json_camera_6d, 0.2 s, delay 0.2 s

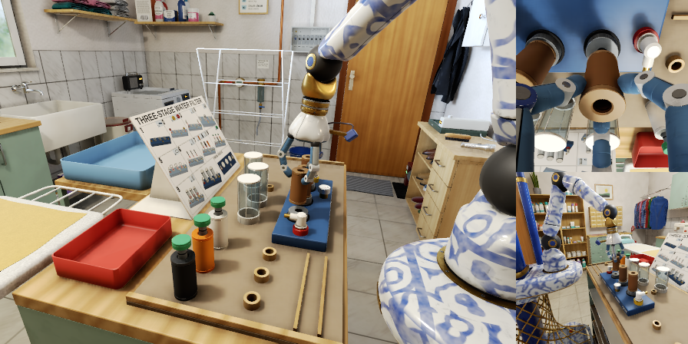R 102 6 713, -13 91 40, -70 20 -68, 35, tips 0 -25 145, 22 12 145, -22 12 145. Base. Camera 422, 2 -93 -37
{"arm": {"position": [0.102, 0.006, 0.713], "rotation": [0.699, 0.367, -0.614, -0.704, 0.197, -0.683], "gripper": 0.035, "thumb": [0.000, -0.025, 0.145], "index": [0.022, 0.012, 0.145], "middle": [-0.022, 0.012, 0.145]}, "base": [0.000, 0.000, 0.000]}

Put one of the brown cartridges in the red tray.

{"arm": {"position": [0.044, -0.021, 0.684], "rotation": [0.699, 0.365, -0.615, -0.704, 0.198, -0.683], "gripper": 0.020, "thumb": [0.000, -0.008, 0.137], "index": [-0.002, -0.001, 0.132], "middle": [0.002, -0.001, 0.132]}, "base": [0.000, 0.000, 0.000]}
